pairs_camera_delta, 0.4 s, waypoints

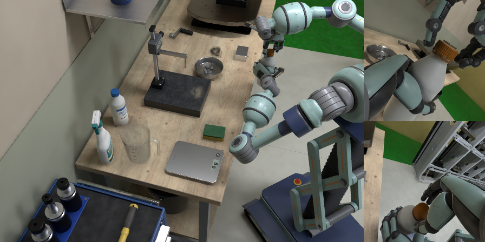R 402 -313 1712, 3 65 76, 79 -48 38, 50, tips 15 14 124, 23 79 126, 6 79 125, -10 40 66. L 413 -264 1802, 56 -31 77, 78 50 -37, 45, tips 15 -12 124, 21 -70 124, 4 -75 124, -13 -79 121. Camera 1362, -2 -64 -76

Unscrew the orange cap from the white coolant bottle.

R: position x=+0 y=+0 z=+0 rotation rx=-0.1 ry=-0.1 rz=-0.1 grip=-16 thumb thumb_x=+0 thumb_y=+8 thumb_z=+0 index index_x=+0 index_y=-10 index_z=+0 middle middle_x=+0 middle_y=-9 middle_z=+0 ring ring_x=+0 ring_y=+0 ring_z=+0 | L: position x=+0 y=+0 z=-1 rotation rx=-0.1 ry=+0.0 rz=+0.1 grip=-15 thumb thumb_x=+1 thumb_y=-33 thumb_z=-6 index index_x=-1 index_y=+19 index_z=-5 middle middle_x=+0 middle_y=+10 middle_z=-3 ring ring_x=+1 ring_y=+9 ring_z=-1
